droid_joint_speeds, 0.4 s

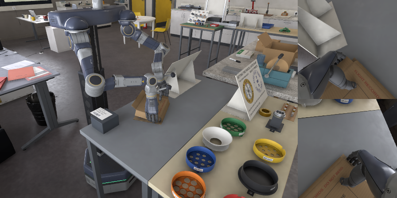R joints 23 57 -90 77 49 -81 118, 492 -50 42, -17 47 -86, 47 -73 -49, 64, tips 15 11 124, 20 91 125, 4 89 125, -12 83 122, -28 85 110. L joints 40 56 -102 95 44 -94 158, 428 146 44, 13 -37 -92, 5 -92 38, 78, tips 15 -1 124, 20 -94 125, 4 -94 125, -13 -94 122, -28 -95 107. Torso joints 705. Base. Camera 1012 -898 730, -48 72 -50, 83 56 1

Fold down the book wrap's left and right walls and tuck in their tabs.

[0.00, 0.00, 0.00, 0.00, 0.00, 0.00, 0.00, 0.37, 0.000, -0.009, 0.000, 0.002, -0.006, 0.001, 0.001, -0.006, 0.000, 0.000, 0.008, 0.000, 0.000, 0.007, 0.000, -0.03, 0.00, -0.01, -0.03, 0.02, 0.07, 0.02, 0.33, 0.000, 0.000, 0.000, 0.002, -0.001, 0.002, 0.000, 0.000, 0.000, 0.000, 0.000, 0.000, 0.000, 0.000, 0.000, 0.002, 0.000, 0.000, 0.000]
